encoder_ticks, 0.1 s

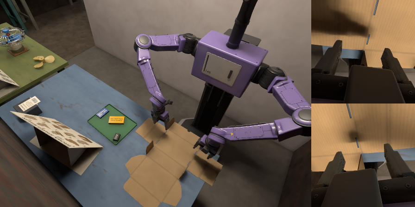R joints 104 41 54 107 -65 -63 75, 469 -140 85, 0 16 -99, 1 -99 -16, 80. L joints 103 43 55 107 -65 -64 77, 467 145 85, 0 -16 -99, 1 -99 16, 80. Torso joints 775. Base. Camera 983 193 1017, -51 -38 -77, -62 79 2
3228,2516,2664,3261,1313,1334,2901,80,3219,2533,2677,3269,1303,1318,2922,80,775,0,0,2048

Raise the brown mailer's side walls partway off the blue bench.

3213,2555,2634,3211,1294,1316,2833,94,3204,2573,2647,3220,1289,1293,2855,94,775,0,0,2048
